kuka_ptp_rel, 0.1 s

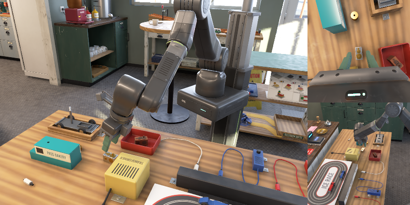R joints -20 59 66 -25 57 101, 702 83 75, 13 -33 -93, -92 -38 0, 42. Torso joints 487. Base. Camera 1031 675 547, -59 -68 -43, -76 65 2

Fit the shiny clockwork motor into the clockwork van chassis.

PTP_REL {A1 0.03, A2 1.05, A3 0.13, A4 -0.37, A5 -1.08, A6 0.60}
